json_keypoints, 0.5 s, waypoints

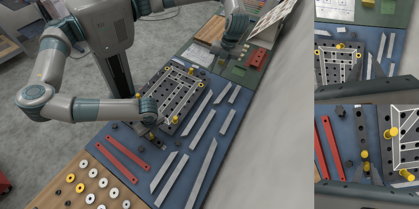R 665 -143 52, 0 0 -100, -1 100 0, 23. L 623 322 168, 0 0 -100, 86 50 0, 38. Base. Camera 899 -263 755, -44 30 -85, 60 80 -2
{"right": {"points": [664.7, -142.8, 171.6, 664.8, -164.4, 51.6, 664.6, -121.6, 51.5]}, "left": {"points": [622.9, 321.8, 288.1, 647.8, 336.2, 168.0, 597.8, 307.0, 168.1]}, "base": [0.0, 0.0, 0.000]}

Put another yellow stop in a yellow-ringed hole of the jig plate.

{"right": {"points": [632.7, -107.5, 256.8, 632.5, -123.4, 136.8, 632.6, -91.6, 136.8]}, "left": {"points": [622.1, 322.1, 288.3, 647.4, 336.6, 168.4, 597.6, 307.1, 168.3]}, "base": [0.1, -0.1, 0.000]}
